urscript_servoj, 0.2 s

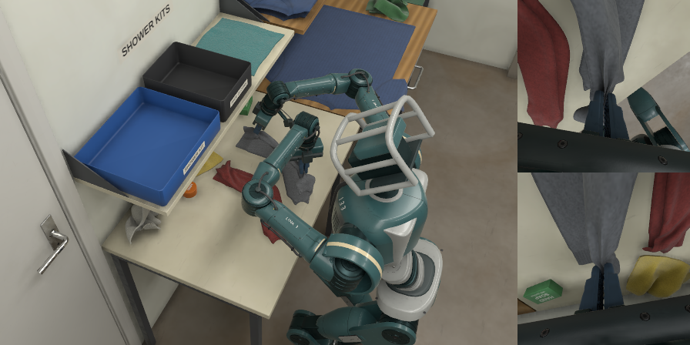R joints 97 55 -85 102 -98 85 -133, 528 -259 904, 35 1 -94, -1 100 1, 4. L joints 100 -12 -82 86 -80 97 -136, 311 -151 902, -1 1 -100, -82 -57 0, 4. Torso joints 244. Base. Camera -55 982 2255, 28 -59 -76, -91 -41 -1
servoj([1.6991, 0.9519, -1.4858, 1.7877, -1.7151, 1.4889, -2.3132]) # right
rq_move(246) # right
servoj([1.7403, -0.2160, -1.4297, 1.5008, -1.3958, 1.6959, -2.3658]) # left
rq_move(245) # left
set_torso([0.244])
set_base([0.000, 0.000, 0.0000])

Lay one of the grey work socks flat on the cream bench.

servoj([1.6849, 1.0278, -1.4778, 1.7607, -1.7095, 1.4722, -2.4143]) # right
rq_move(245) # right
servoj([1.7466, -0.3408, -1.4401, 1.3323, -1.4135, 1.6851, -2.4123]) # left
set_base([0.000, 0.000, -0.0001])
